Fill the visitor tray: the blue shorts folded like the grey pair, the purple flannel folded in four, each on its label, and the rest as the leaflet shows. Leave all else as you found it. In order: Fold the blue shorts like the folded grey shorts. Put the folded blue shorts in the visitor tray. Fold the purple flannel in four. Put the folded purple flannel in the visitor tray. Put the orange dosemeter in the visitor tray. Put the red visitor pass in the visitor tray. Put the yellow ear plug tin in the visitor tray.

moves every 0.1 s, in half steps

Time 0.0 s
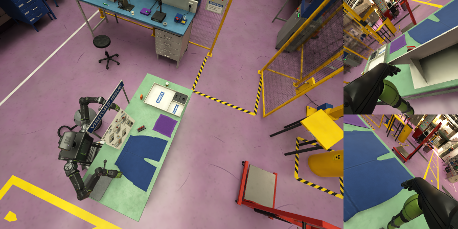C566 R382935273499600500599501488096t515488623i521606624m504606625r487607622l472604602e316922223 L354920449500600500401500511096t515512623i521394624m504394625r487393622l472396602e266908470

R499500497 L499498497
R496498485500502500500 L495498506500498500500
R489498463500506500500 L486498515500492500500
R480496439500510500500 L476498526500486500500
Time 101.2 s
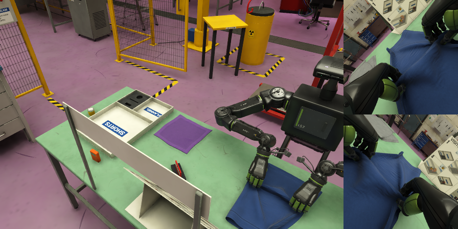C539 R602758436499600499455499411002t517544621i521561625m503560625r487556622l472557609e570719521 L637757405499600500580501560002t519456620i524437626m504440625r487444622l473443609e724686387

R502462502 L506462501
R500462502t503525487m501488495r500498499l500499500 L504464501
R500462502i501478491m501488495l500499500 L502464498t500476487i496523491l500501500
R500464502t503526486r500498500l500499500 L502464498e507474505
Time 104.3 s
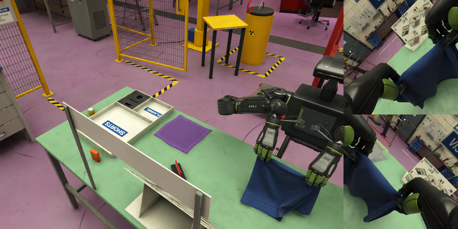C539 R601708435498600496453495412000t520544622i523561626m503557626r487551622l472553609e569694511 L636708404496600497578505562000t519455621i515437626m503443625r488448622l473447609e730663394

R498440498493500503500 L496442499495500505500
R498442498493500503500e504468499 L498442498495500505500e504478513
R496442497493500503500 L498442498495500505500i504525490e504476513
R496442497493500505500 L497442495495500507500e502482510
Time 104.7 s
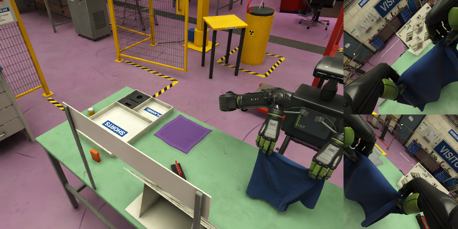C539 R600695434495599491453490412000t520544622i523561626m503557626r487551621l472553609e570687510 L636695403492600494578510562000t519455621i515437626m503443625r488448622l473447609e731659397

R497444495493500505500 L495444495495500507500e500484510
R497446495493500503500 L497448495495498505500
R496450497493500503500 L497450495495498505500m502511495
R496460497495500503500 L497458495
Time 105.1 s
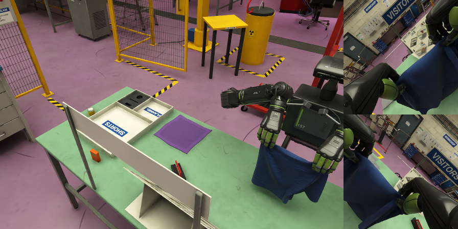C539 R599684432493599487453485413000t520544622i523561626m503557626r487551621l472553609e572682509 L634685401488599491577515562000t519455621i515437626m503443625r488448622l473447609e731656399

R496466497495500503500 L499466496497500504500
R498478500 L500478498
hold
L502496502
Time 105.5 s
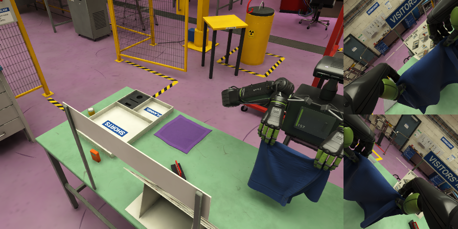C539 R598680431491598485454482413000t520544622i523561626m503557626r487551621l472553609e573680509 L634680401486599490577517562000t520455621i516437626m504443626r488448622l473447609e731655400

hold
hold
hold
hold
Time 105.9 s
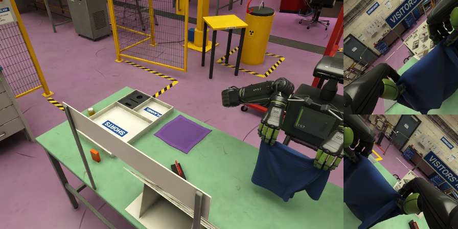C539 R598680431491598485454482413000t520544622i523561626m503557626r487551621l472553609e573680509 L634680401486599490577517562000t520455621i516437626m504443626r488448622l473447609e731655400

hold
hold
hold
hold
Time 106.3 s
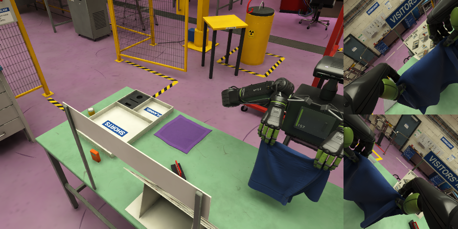C539 R598680431491598485454482413000t520544622i523561626m503557626r487551621l472553609e573680509 L634680401486599490577517562000t520455621i516437626m504443626r488448622l473447609e731655400

hold
hold
hold
hold
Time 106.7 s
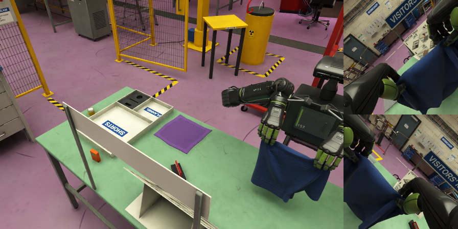C539 R598680431491598485454482413000t520544622i523561626m503557626r487551621l472553609e573680509 L634680401486599490577517562000t520455621i516437626m504443626r488448622l473447609e731655400

hold
hold
hold
hold
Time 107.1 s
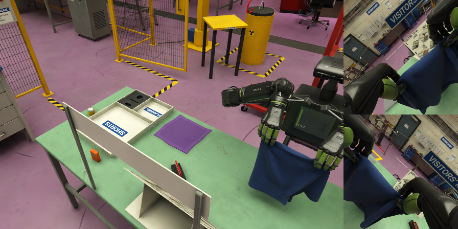C539 R598680431491598485454482413000t520544622i523561626m503557626r487551621l472553609e573680509 L634680401486599490577517562000t520455621i516437626m504443626r488448622l473447609e731655400

hold
hold
hold
hold
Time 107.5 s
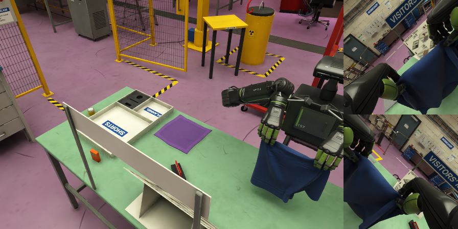C539 R598680431491598485454482413000t520544622i523561626m503557626r487551621l472553609e573680509 L634680401486599490577517562000t520455621i516437626m504443626r488448622l473447609e731655400

hold
hold
hold
hold
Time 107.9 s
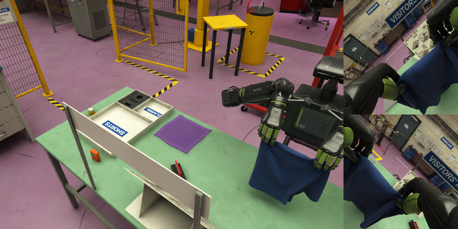C539 R598680431491598485454482413000t520544622i523561626m503557626r487551621l472553609e573680509 L634680401486599490577517562000t520455621i516437626m504443626r488448622l473447609e731655400

hold
B500498500
B500494500
B500489500
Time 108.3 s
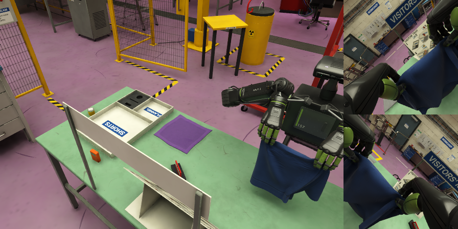C539 R598680432491598485454482413000t520544622i523561626m503557626r487551621l472553609e572680509 L633680401486599490577517562000t520455621i516437626m504443626r488448622l473447609e730655400

B500485500
B501481500
B501476500
B501472500
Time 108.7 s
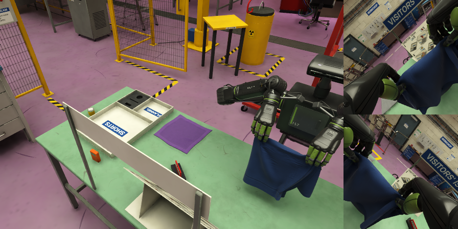C539 R591680437491598485454482413000t520544622i523561626m503557626r487551621l472553609e566680514 L627680406486599490577517562000t520455621i516437626m504443626r488448622l473447609e724655405

B501468500
B501464500
B501460500
B501457500
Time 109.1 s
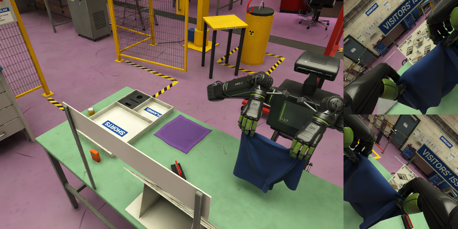C539 R579680446491598485454482413000t520544622i523561626m503557626r487551621l472553609e554680523 L615680415486599490577517562000t520455621i516437626m504443626r488448622l473447609e712655414

B501453500
B501450500
B501446500
B502443500
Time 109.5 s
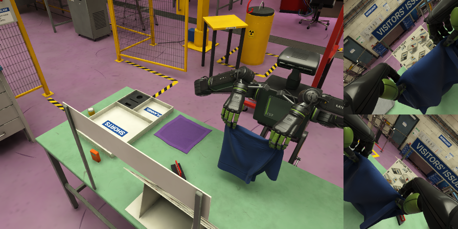C539 R563680459491598485454482413000t520544622i523561626m503557626r487551621l472553609e537680537 L598680428486599490577517562000t520455621i516437626m504443626r488448622l473447609e695655428

B502440500
B502438500
B501436500
B502434500
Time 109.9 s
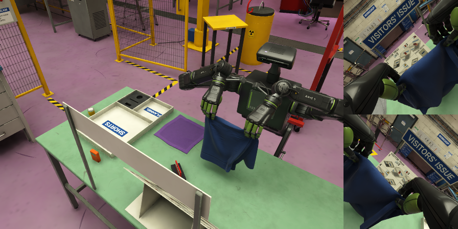C539 R541680476491598485454482413000t520544622i523561626m503557626r487551621l472553609e516680553 L577680445486599490577517562000t520455621i516437626m504443626r488448622l473447609e674655444

B502433500
B502431500
B501430500
B502429500
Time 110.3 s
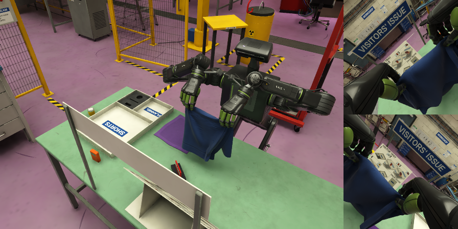C539 R518680494491598485454482413000t520544622i523561626m503557626r487551621l472553609e493680571 L554680463486599490577517562000t520455621i516437626m504443626r488448622l473447609e651655462

B502428500
B502427500
B502428500
B502427500
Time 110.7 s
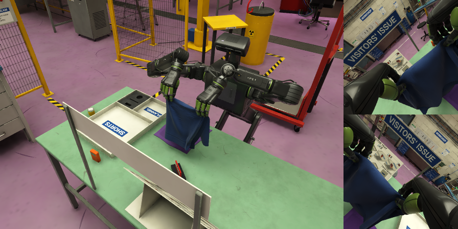C539 R493680513491598485454482413000t520544622i523561626m503557626r487551621l472553609e468680590 L529680483486599490577517562000t520455621i516437626m504443626r488448622l473447609e627655481

B502428500
B502429499
B502430499
B501432500
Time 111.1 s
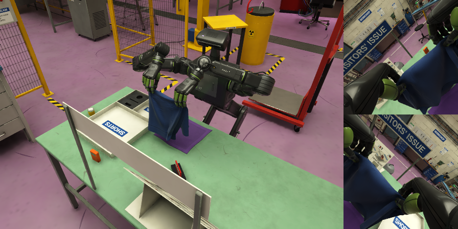C539 R469680533491598485454482413000t520544622i523561626m503557626r487551621l472553609e444680610 L504680502487599490577517561000t520455621i516437626m504443626r488448622l473447609e602655500

B501433500
B502434500
B502437500
B502440500
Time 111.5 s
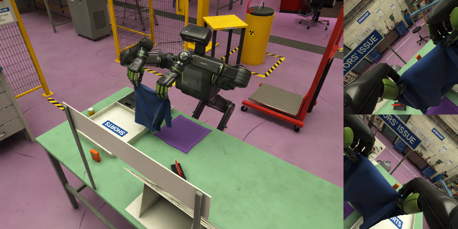C539 R446680550491598485454482413000t520544622i523561626m503557626r487551621l472553609e421680627 L482680519487599489577517561000t520455621i516437626m504443626r488448622l473447609e580655518

B502442500
B501444500
B501448500
B501450500
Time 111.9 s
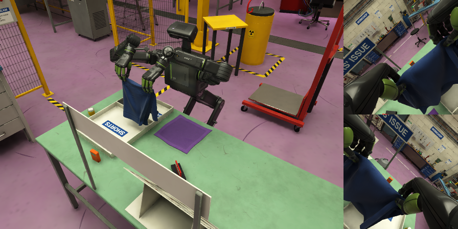C539 R427680565491598485454482413000t520544622i523561626m503557626r487551621l472553609e402680642 L463680534487599490577517561000t520455621i516437626m504443626r488448622l473447609e561655533

B501454500
B501458500
B501462500
B501466500
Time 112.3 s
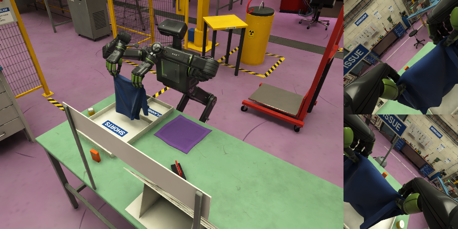C539 R413680577491598484454482413000t520544622i523561626m503557626r487551621l472553609e388680654 L448680546487599489577517561000t520455621i516437626m504443626r488448622l473447609e546655544

B501470500
B501474500
B501478500
B501482500
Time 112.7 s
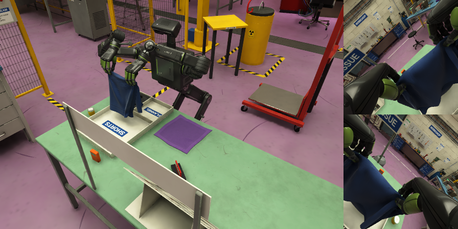C539 R403680584491598485454482413000t520544622i523561626m503557626r487551621l472553609e379680661 L439680553487599489577517561000t520455621i516437626m504443626r488448622l473447609e537655551

B500487500
B500491500
hold
hold
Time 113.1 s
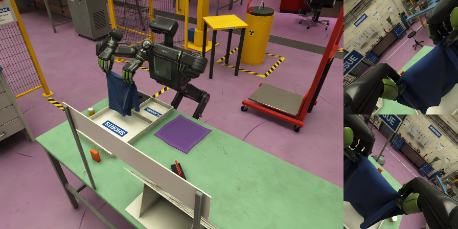C539 R400680586491598484454482413000t520544622i523561626m503557626r487551621l472553609e375680663 L436680556487599489577517561000t520455621i516437626m504443626r488448622l473447609e534655554

hold
hold
hold
hold
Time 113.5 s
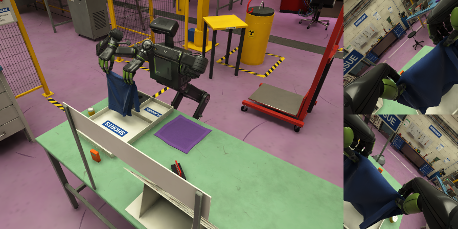C539 R401680586491598485454482413000t520544622i523561626m503557626r487551621l472553609e375680663 L436680555486599490577517561000t520455621i516437626m504443626r488448622l473447609e534655554

hold
hold
hold
hold
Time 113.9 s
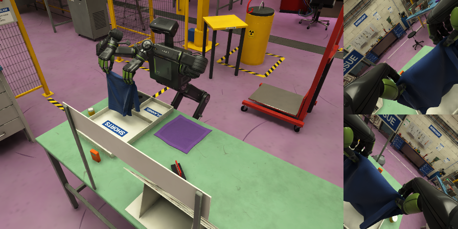C539 R401680586491598485454482413000t520544622i523561626m503557626r487551621l472553609e375680663 L436680555486599490577517561000t520455621i516437626m504443626r488448622l473447609e534655554

hold
hold
hold
hold
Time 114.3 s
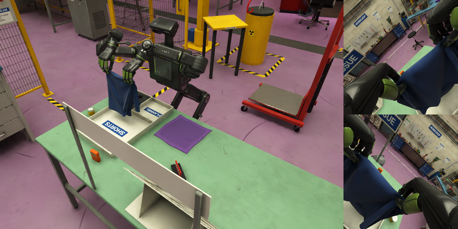C539 R401680586491598485454482413000t520544622i523561626m503557626r487551621l472553609e375680663 L436680555486599490577517561000t520455621i516437626m504443626r488448622l473447609e534655554

hold
hold
hold
hold
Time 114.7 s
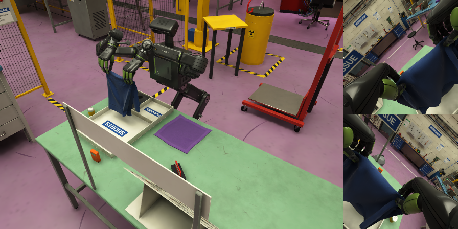C539 R401680586491598485454482413000t520544622i523561626m503557626r487551621l472553609e375680663 L436680555486599490577517561000t520455621i516437626m504443626r488448622l473447609e534655554

hold
hold
hold
hold
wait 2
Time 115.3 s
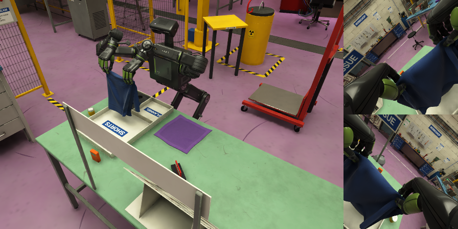C539 R401680586491598485454482413000t520544622i523561626m503557626r487551621l472553609e375680663 L436680555486599490577517561000t520455621i516437626m504443626r488448622l473447609e534655554

R491498491498500502500 L491496491498500502500
R479498479 L479498479497500504500
R466498468496500501500 L466498468497500504500
R460498461493500503500 L460498461495500505500
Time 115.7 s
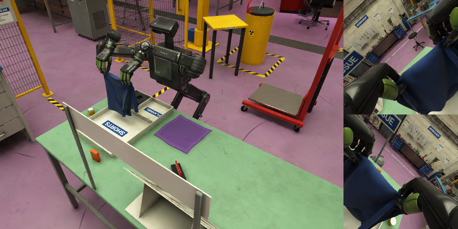C539 R396680582491598483454481413000t520545622i523561626m503557626r487551621l472553609e375681662 L432680551485598488577519561000t520455621i516437626m504443626r488448622l473447609e531656553

R456498459493500505500 L456498459495500507500
R458496459493500505500 L458496459495500507500
R460496459491500503500 L460496459495500507500e472506500
R460496457491500503500 L460496459495500507500e471504502
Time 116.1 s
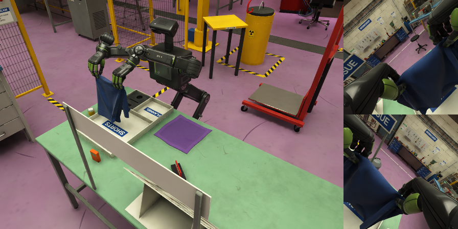C539 R387680572488597478454475414000t520545622i523561626m503557626r487551621l472553609e376683660 L422680541481597485576524560000t520455621i516437626m504443626r488448622l473447609e525658552

R458498457493500503500l500499500 L460498457495500507500
R458498457493500505500 L458498457495500507500
R460498455491500505500 L458498455495500505500
R462496456491500503500 L460496457493500505500
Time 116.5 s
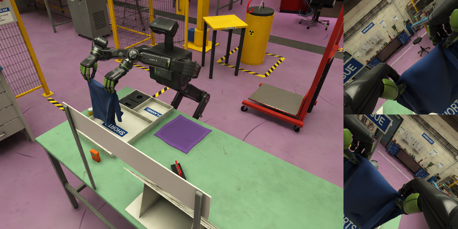C539 R377680562486595474455470416000t520545622i523561626m503557626r487551621l472552609e377684656 L413680531477596482575529559000t520455621i516437626m504443626r488449622l473447609e517660552

R460496457491500503500 L460496457493500507500
R462496458493500505500e511498480 L462496458495500507500i504526490
R460498457493500505500e511496480 L462498456495500507500
R462498456491500505500 L462500456495500509500
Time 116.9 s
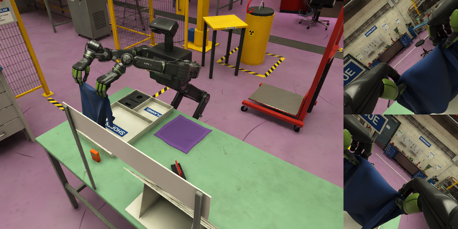C539 R368680552484594470456465417000t520545622i523561626m503557626r487551621l472552609e380684651 L404680521473594479574535558000t521455621i518437626m505442626r488449622l473447609e509663553

R462502456491500503500 L462502456495498507500m500512494l500501500
R465504454493500503500 L462504456495498507500r500501500
R462504456491500505500 L462504456495500507500
R464508458491500507500 L464510456495500507500
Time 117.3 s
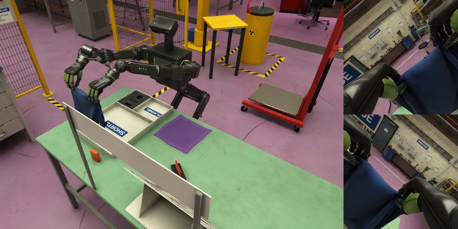C539 R360682541482592465457460419000t520545622i523561626m503557626r488551621l472552609e384684645 L395682511469592475572540557000t521455621i518437627m505443626r488449622l473447609e500668554

R473522467489500506500i497475490 L473522467493500509500e472522508
R485536479489500506500 L485536481490500511500
R495550495491502505500 L499548496493500509500
R505554505491502503500t500528484i498475489r500499500 L507556505497500508500
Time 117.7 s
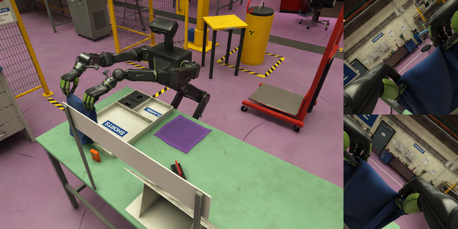C539 R355689536478588459459453422000t520545622i521561627m503557626r487551621l472552609e384690644 L391689505463588471570547554000t521455621i518437627m505443626r488449622l473448609e499672553

R512558514m502487494e477544529 L514558514
R517556521498500502500e477540533 L519556521498500502500
R522552528498500502500 L522550528498500502500
R526550530 L526550530500500502500
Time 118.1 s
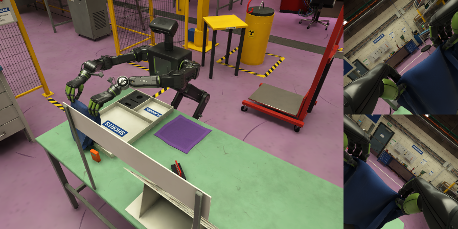C539 R358702539476587456459450423000t520545622i522560627m504557626r487550622l472552609e378700651 L394702509461587469569549553000t521454621i518437627m505443626r488449622l473448609e506676548

R524544528 L524546528
R521538523 L521540523
R517532519 L517532519
R512524514 L514522516
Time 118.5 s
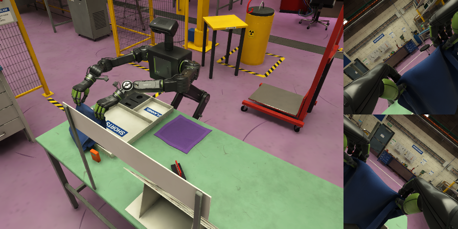C539 R362711544477587456459450423000t520545622i522560627m504557626r487550622l472552609e376706657 L398711514461587469568550554000t521454621i518437627m505443626r488449622l473448609e511680546

R507510509 L509510509
Le498500502
Re498494500
hold
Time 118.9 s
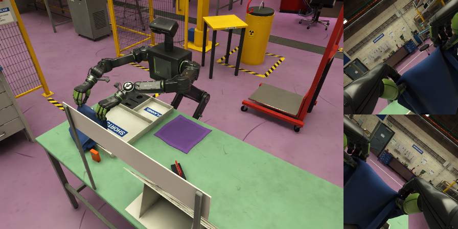C539 R363713545477587456459450423000t520545622i522560627m504557626r487550622l472552609e376707658 L399713515461587470568550554000t521454621i518437627m505443626r488449622l473448609e512681545

hold
hold
hold
hold
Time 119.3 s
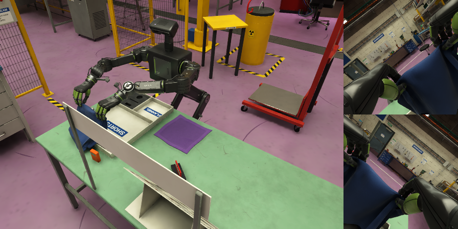C539 R363713545477587456459450423000t520545622i522560627m504557626r487550622l472552609e375707658 L399713515461587469568550554000t521454621i518437627m505443626r488449622l473448609e512681545

L504498501
hold
hold
hold
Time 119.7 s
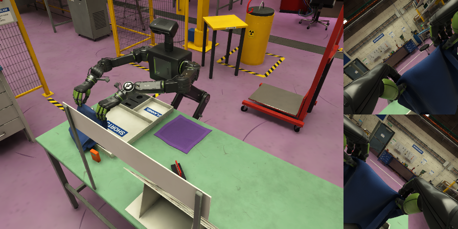C539 R363713545477587456459450423000t520545622i522560627m504557626r487550622l472552609e375707658 L399713515461587470568550554000t521454621i518437627m505443626r488449622l473448609e512681545

hold
hold
hold
hold
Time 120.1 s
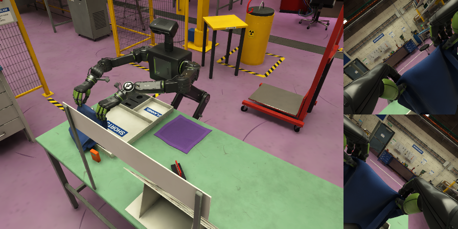C539 R363713545477587456459450423000t520545622i522560627m504557626r487550622l472552609e375707658 L399713515461587470568550554000t521454621i518437627m505443626r488449622l473448609e512681545

hold
hold
hold
hold
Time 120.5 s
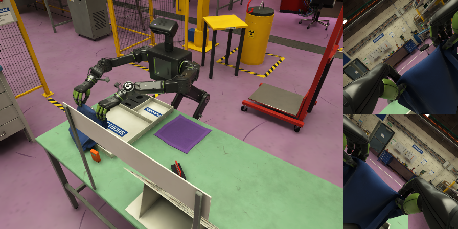C539 R363713545477587456459450423000t520545622i522560627m504557626r487550622l472552609e375707658 L399713515461587470568550554000t521454621i518437627m505443626r488449622l473448609e512681545

hold
hold
hold
hold
